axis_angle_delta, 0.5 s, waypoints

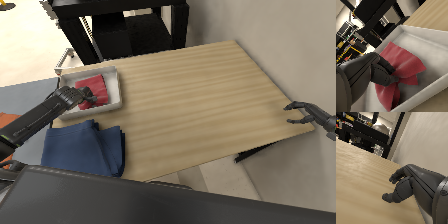R 485 -447 102, 26 44 -86, 91 20 37, 37, tips 13 15 105, 17 64 106, 4 64 106, -11 64 102, -23 66 92. L 488 448 34, 10 5 -99, -91 -39 -11, 6, tips 13 -29 105, 17 -48 106, 3 -49 106, -11 -40 102, -23 -41 92. Base. Head 8 58. Camera 120 9 603, 52 7 -85, 14 -99 0

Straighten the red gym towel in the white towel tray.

right position: 0.0 0.0 0.0; gripper: 3.7; thumb: 0.0 0.0 0.0; index: 0.0 0.0 0.0; middle: 0.0 0.0 0.0; ring: 0.0 0.0 0.0; little: 0.0 0.0 0.0
left position: 0.1 0.1 -0.5; rotation: 0.04 1.00 0.08 0.4; gripper: 0.1; thumb: 0.3 -2.5 -1.2; index: 0.0 1.3 -0.6; middle: 0.1 0.5 -0.4; ring: 0.1 -0.2 -0.1; little: -0.2 -0.5 0.1
base: 0.0 0.0 0.0
head: 0.2 0.0
